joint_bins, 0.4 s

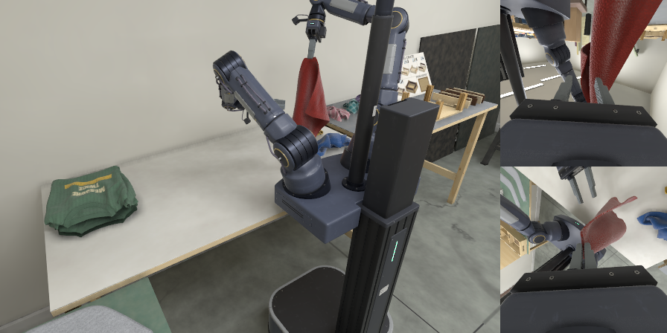R joints -1 15 24 69 3 111 -7, 375 -126 1330, -28 38 -88, 51 -72 -47, 3. L joints 0 50 8 84 46 97 52, 403 -10 1143, -63 -77 -8, 78 -63 1, 43. Torso joints 592. Base. Camera -612 787 1589, 74 -46 -50, -54 -84 -3

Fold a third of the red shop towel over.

128 128 128 128 128 128 128 0 125 111 131 161 140 104 121 90 128 128 128 128
